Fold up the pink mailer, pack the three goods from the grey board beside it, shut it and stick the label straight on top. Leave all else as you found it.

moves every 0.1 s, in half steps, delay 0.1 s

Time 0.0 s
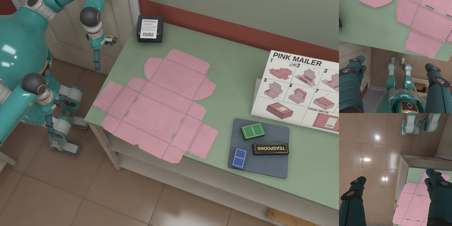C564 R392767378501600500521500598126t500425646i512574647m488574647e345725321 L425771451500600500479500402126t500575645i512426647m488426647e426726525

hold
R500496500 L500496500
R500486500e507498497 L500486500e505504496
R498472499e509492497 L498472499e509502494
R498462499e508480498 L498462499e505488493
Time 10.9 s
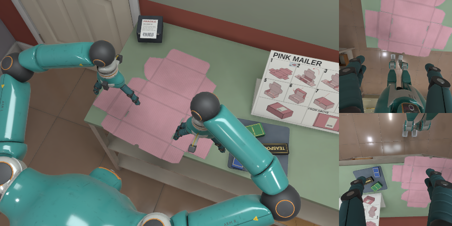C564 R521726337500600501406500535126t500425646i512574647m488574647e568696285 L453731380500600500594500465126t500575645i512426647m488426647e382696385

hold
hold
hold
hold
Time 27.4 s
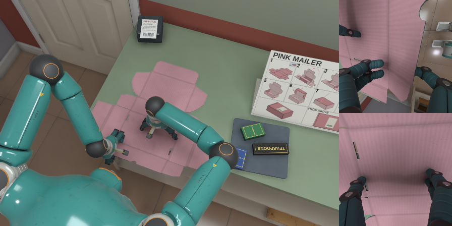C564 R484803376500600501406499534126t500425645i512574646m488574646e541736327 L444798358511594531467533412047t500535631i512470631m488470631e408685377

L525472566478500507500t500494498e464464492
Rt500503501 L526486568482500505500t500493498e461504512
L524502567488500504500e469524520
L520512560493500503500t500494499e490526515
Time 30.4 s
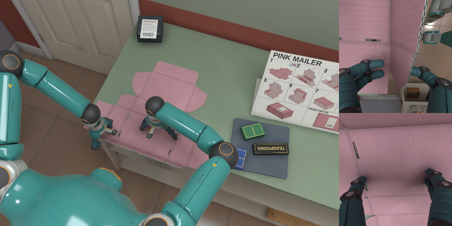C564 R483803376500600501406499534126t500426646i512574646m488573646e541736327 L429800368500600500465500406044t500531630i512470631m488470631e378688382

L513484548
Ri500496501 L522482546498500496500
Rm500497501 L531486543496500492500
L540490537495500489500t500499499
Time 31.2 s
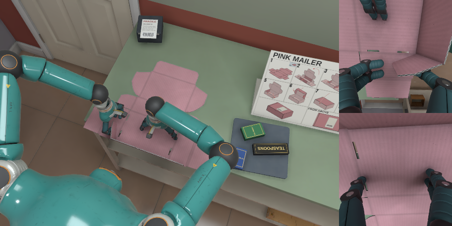C564 R483803376500600502406499534126t500425646i512573646m488573647e541736327 L443794381511599496464500407045t500533630i512470631m488470631e377690383

L546504475492500483500
L540512467493500488500
L532518464497500493500
Rt500506501 L520518467e529500500
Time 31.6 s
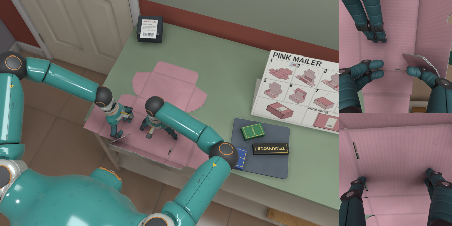C564 R483803376500600501406499534126t500426646i512573646m488573647e541736327 L453794376521597492463500407043t500530628i512470631m488470631e380693384

L509514477t500500501e523496499
Ri500496502 L503508488t500501501
hold
Ri500495502
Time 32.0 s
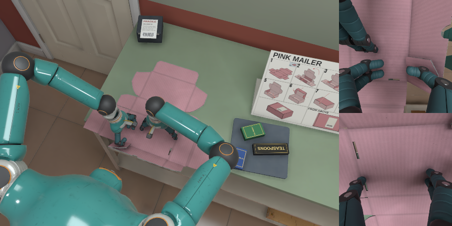C564 R484803376500600502406499534126t500426645i512574646m488574646e541736327 L456796370523597491463500407042t500530629i512470631m488470631e385693384

Rt500506503 L498500506t500502501
Rm500496502 L489492517
L478484529501500503500
Ri500495502 L459484542502500508500
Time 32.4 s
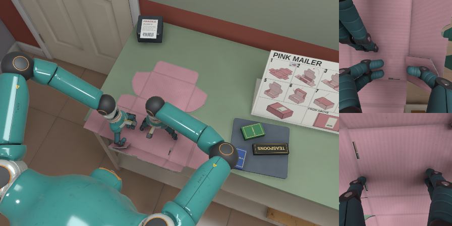C564 R483803376499600501406499534126t500426645i512573646m488573647e541736327 L455796371523597492463500407044t500531630i512470631m488470631e383692384

L446488551505502513500
Rm500496501 L450492546507512514500
L462498537507524512500
R501528496i500495502 L477502530507532507500e496500499
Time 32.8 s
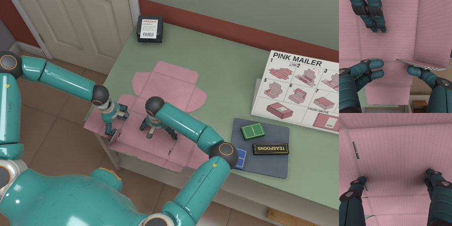C564 R483803376500600502406499534126t500426645i512573647m488573647e541736327 L445792380514599495460501408044t500532630i512470631m488470631e376690383

R501526496496500495500 L485502529507536505500e496498499
R501522496497500498500 L489500527506536502500e493502500
L490500525506536502500e493502500
R501520496i500495502 L490500525505536503500
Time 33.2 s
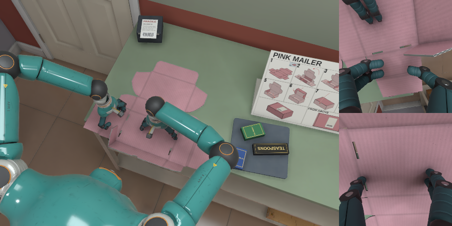C564 R483803376499600501406499534126t500425645i512573647m488573646e541736327 L441792386510599497438504422044t500532630i512470631m488470631e374691383

L490500525505536503500
L490502525506536502500
L490502525504536501500
L495506528503536499500
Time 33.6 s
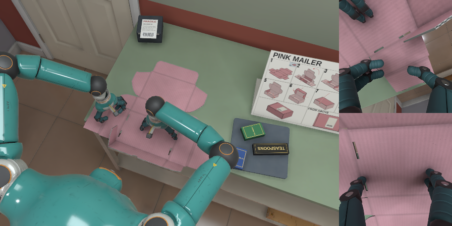C564 R483803376499600501406499534126t500426645i512573647m488573646e541736327 L438792392508600500419506442044t500532630i512470631m488470631e373692383

Rt500507503 L501508530503536499500
Rm500497502 L506510531503538499500
L509514530501538498500
L512514532501536496500e508518506
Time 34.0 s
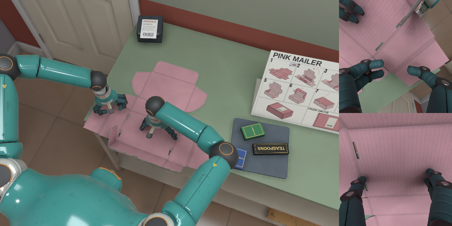C564 R483803376500600501406499534126t500426646i512573647m488573647e541736327 L438793399508600500405508471044t500532630i512470631m488470631e372697384

Rt500506502 L512514532501536496500
L512514532502536497500
L510514531501536498500
L509512533499536497500
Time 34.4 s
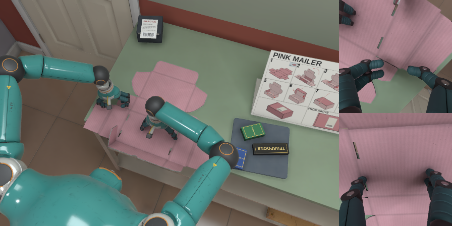C564 R483803376500600501406499534126t500426646i512573647m488573647e541736327 L441796405511599499401511495044t500532630i512470631m488470631e373700385

L509514533501538496500
L512514532501538496500
Rm500496501 L510516531501536498500
L509526523501526498500
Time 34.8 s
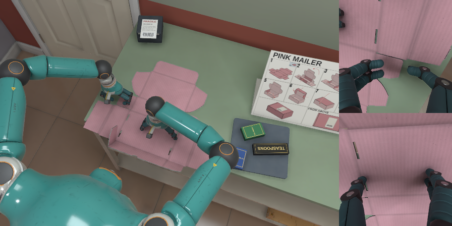C564 R483803376499600501406499534126t500426646i512573647m488573647e541736327 L443798411512599496403513523044t500532630i512470631m488470631e375706386

L505536513501516498500e517524504
Ri500495501 L503532509501508498500e513516502
Rt500506501 L502524504
L502514501
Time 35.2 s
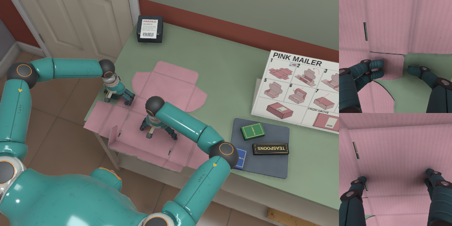C564 R483803376499600501406499534126t500426646i512573647m488573647e541736327 L445804415513599495408514536044t500532630i512470631m488470631e379712387

L500510500t500499500
Ri500495502 Lt500500501
R499520497497498498500 Lt500500501
hold
Rt500506503 Lt500500502
Rm500497501
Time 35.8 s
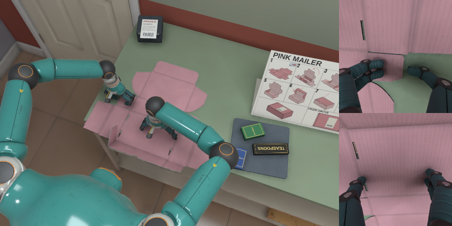C564 R483803376499600501406499534126t500426645i512573646m488573647e541736327 L445805415513599496408513536044t500531628i512470631m488470631e379712387

L508506498
Ri500496502 L517504497498502499500
L521504497t500500502
L518504495t500500502
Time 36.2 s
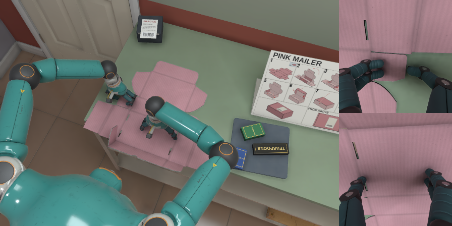C564 R483803376499600501406499534126t500426646i512572647m488573647e541736327 L447805415512599495408513537044t500531629i512470631m488470631e381712387

L512506496
L508504498
L508490498
Rm500498501 L511474498t500497501
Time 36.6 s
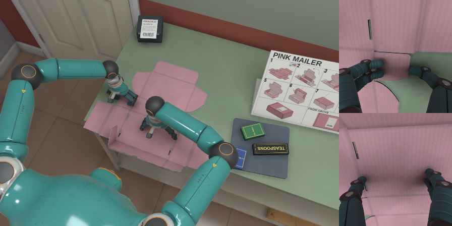C564 R483803376499600501406499534126t500426646i512572647m488572647e541736327 L448804414512599495408513537047t500534631i512470631m488470631e382712387

Ri500497501 L518456495t500495499
Rt500505502 L527446492
L539448485t500493497e517468497
L550458483t500491497e529472496
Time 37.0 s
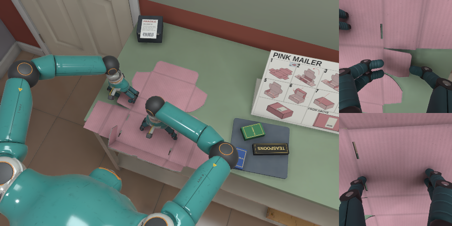C564 R483803376499600501406499534126t500426646i512572647m488572647e541736327 L450795413512599495408513537049t500536632i512470631m488470631e381708387

L561474478t500490497
Rm500499501 L567490476t500490498
L567510476t500493500
Ri500498501 L561524478498500499500t500498503
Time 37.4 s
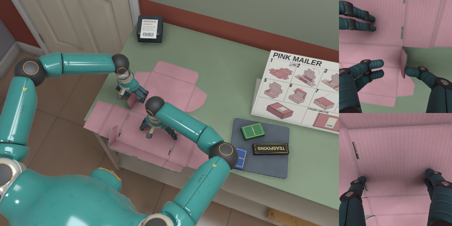C564 R483803376499600501406499534126t500426646i512573647m488573647e541736327 L462788409512599495408513537038t500525625i512470631m488470631e389703386

Ri500498502 L552534480t500503505
L551536482t500504503e548520494
L545538484t500504502
Ri500497501 L535540488t500504501
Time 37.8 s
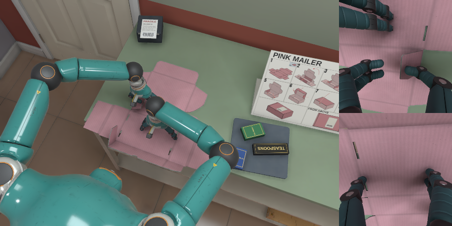C564 R483803376499600501406499534126t500426646i512573647m488573647e541736327 L474795404513599495408514537040t500527630i512470631m488470631e400708385

Rt500504502 L522534493t500503501
L511526498t500503500
Ri500497500 L504514501
Rm500499500 L502506501
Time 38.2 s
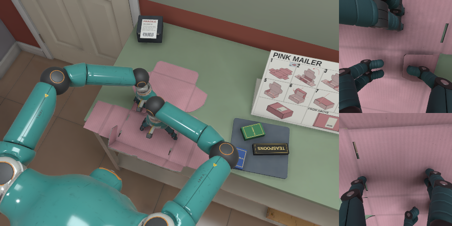C564 R483803376499600501406499534126t500426646i512573647m488573647e541736327 L478801402513599495408514537044t500531630i512470631m488470631e406714384

Rt500504501
Ri500498501
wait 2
L500504500
hold
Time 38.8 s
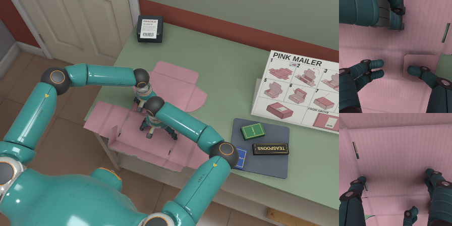C564 R483803376499600501406499534126t500426645i512573647m488573647e541736327 L478801402513599495408514537044t500532630i512470631m488470631e406714384

L499504502t500500499
hold
L499502502
hold
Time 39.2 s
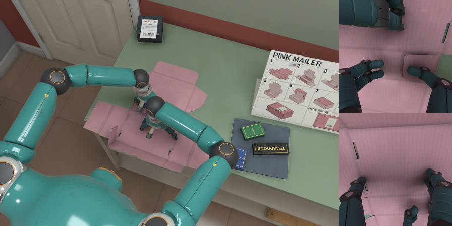C564 R483803376499600501406499534126t500426645i512573647m488573646e541736327 L478802402513599495408514537044t500531629i512470631m488470631e405714384

hold
L495492504
R501520496t500505502i500496501m500497501 L486478507t500500501
R502504494t500511501i500489500m500489500 L469466513
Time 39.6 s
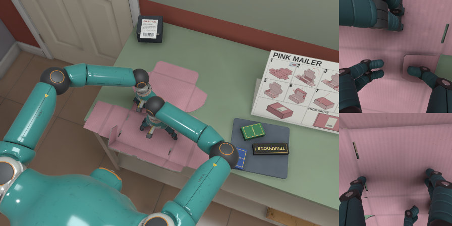C564 R483803376499600501406499534126t500426645i512573647m488573646e541736327 L477800402513599495408514537044t500531629i512470631m488470631e404712384

R503482492t500513500i500488500m500488500 L454458517t500499501
R505444493498500499500i500487500m500487500 L443456524e445462506
R506410495t500507499i500488500m500488500 L437462525t500501500i500499500m500499500e444466503
R509410487500508500500t500506500i500488500m500488500 L451462515503500507500t500505505i500490510m500490510e467468499
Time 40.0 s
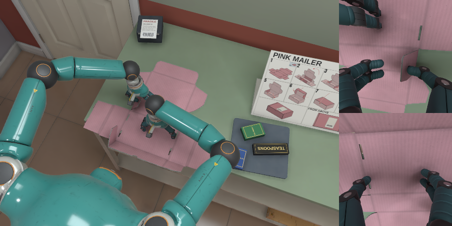C564 R484797375500600500406500534106t500438646i512561647m488561647e543733328 L468792406513599495408514537044t500531630i512470631m488470631e395706386

R510428478498516499500t500506500i500488500m500488500 L477454501504500515500t500512513i500482516m500482516e503462492
R515456471498524499500t500506500i500488498m500488498 L500454483506500519500t500521514i500476513m500476513
R515484467500532500500t500507500i500488493m500488493 L509460462506500516500t500528510i500479507m500479507
R515504464499536502500t500508500i500487487m500487487 L512476447502500511500t500525504i500484502m500484502
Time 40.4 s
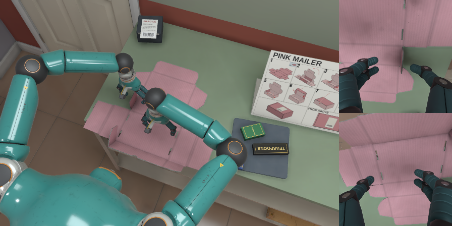C564 R486781371501600501411500545085t500445646i512547646m488547646e546724325 L462782407505600499407505537074t500543642i512452645m488452645e393698384

R514504466500536500500t500509499i500488487m500488487 L516488441t500517500i500487500m500487500
R514504466498536499500t500509495i500496493m500496493 L518496437
R514504466500536500500t500510491i500497496m500497496 L518498437500500500500
R515504464500536500500t500510488m500498498 L519508440e520486492
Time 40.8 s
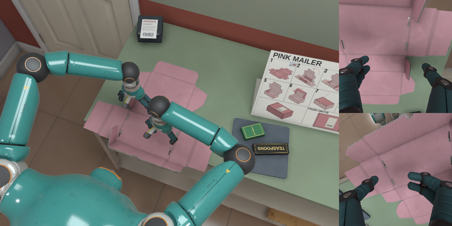C564 R489781363500600500426500567059t500455644i512532633m488532633e552725320 L465778394500600500407500537117t500568646i512434647m488434647e396693382

R516504465500536500500t500511491i500500499m500499499 L517522444
R516504465498536499500t500514498i500493497m500492497 L513540460
R514504466498536499500t500498501i500499499m500499499 L507556478
R514504466500536500500t500498496m500501500 L503564488
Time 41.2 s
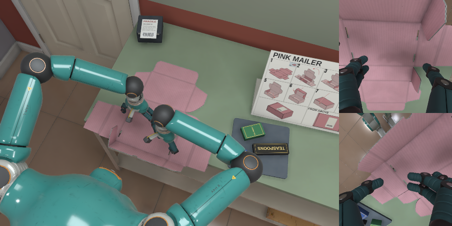C564 R493782354500600500451500587039t500471634i512528630m488528630e557726313 L468784382500600500407500537120t500570645i512432646m488432646e402694382

R514502466500536500500t500498496m500502501e521492473 L503560492e518528502
R515502464500536500500t500506498i500495499m500495499 L502550494
R515502464500534500500t500501499i500501501m500501500 L501538498
R514504466500536500500t500501499i500501501m500501501 L500532500
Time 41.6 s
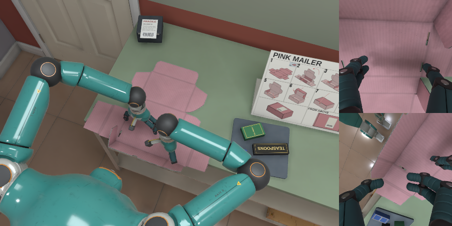C564 R496782346500600500476500597039t500471631i512527630m488527630e562724307 L469796380500600500407500537120t500570645i512432646m488432646e405700382

R514504466500536500500t500498499i500503501m500503501 L500526500
R515504464498536499500 L500522500
R515504464498536499500 L500522500
R512524472500534500500 L498520499
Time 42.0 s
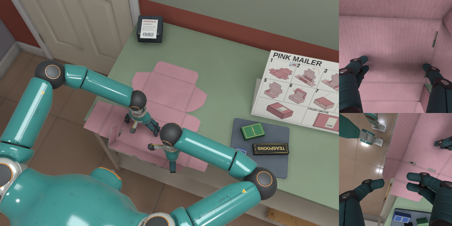C564 R499783340500600500500500600043t500470630i512529631m488529631e565724302 L469801380500600500407500537120t500570645i512432646m488432646e406703382

R511554481500534500500 L498522499
R507582490500532500500 L498522499
R503598499500528500500 L498522499
R506580516500520500500 Lt500498501i500499501m500499501
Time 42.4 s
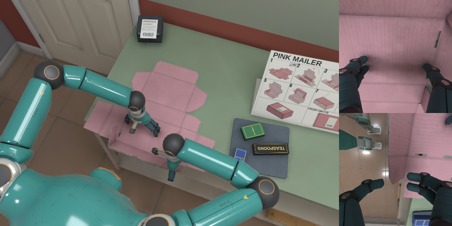C564 R501793335500600500526500597043t500469630i512530631m488529631e566730297 L469801380502600499407502537121t500570645i512433646m488433646e405703383

R514542533
R513518531500502500500
hold
Lt500497501
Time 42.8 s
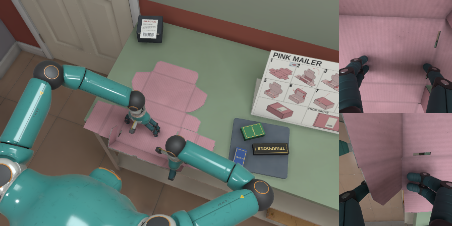C564 R503805339500600500535500594043t500469630i512530631m488529631e565737298 L469801380502600499407502537120t500570645i512433647m488433647e404703383

hold
Lm500498500
Li500498500
R502500504 Lm500498499
R504498505 Lt500497501
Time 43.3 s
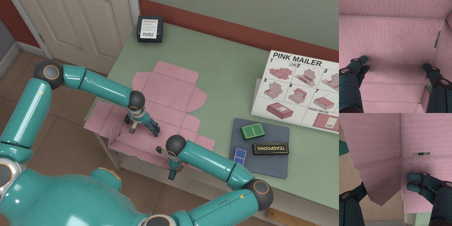C564 R503805339500600500535500594043t500469630i512530631m488529631e565737298 L469801381502600499407502537120t500570645i512432647m488432647e404703383

Li500498499
Lt500496501
hold
L498522499502500504500
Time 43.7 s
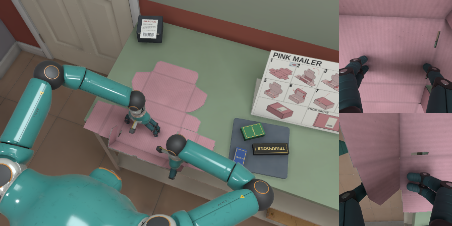C564 R503805340500600500535500594043t500469630i512530631m488529631e565736298 L469801381502600499407502537121t500570645i512432646m488431646e405703383

R502498504
R503490509500498500500 L501526498503500507500
R508480517 L501528498502500508500
R514472529 L501530498503500509500t500496502i500499501m500500501
